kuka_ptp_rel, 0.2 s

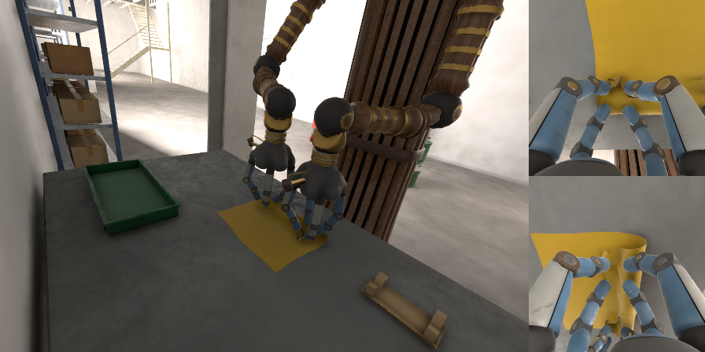R joints 39 29 -100 89 28 -84 -76, 495 -2 848, 0 0 -100, -71 70 0, 35, tips 0 -28 179, 27 0 178, 1 27 178, -28 0 179. L joints -15 -4 5 97 0 -92 145, 497 171 846, 0 0 -100, 70 -71 0, 37, tips 0 29 179, 28 0 179, 0 -28 179, -29 -1 176. Torso joints 628. Base. Camera 939 467 1199, -61 -68 -40, -77 63 11

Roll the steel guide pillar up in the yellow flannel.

R: PTP_REL {A1 0.56, A2 0.36, A3 -0.08, A4 2.09, A5 0.24, A6 -1.72, A7 0.47}
R: GRIP(41.5)
R: SET_middle({middle_x -0.5, middle_y 1.9, middle_z 0.3})
L: PTP_REL {A1 0.02, A2 -0.22, A3 -0.15, A4 2.32, A5 0.00, A6 -2.07, A7 0.14}
L: GRIP(36.6)
L: SET_ring({ring_x -1.0, ring_y 0.2, ring_z 0.8})
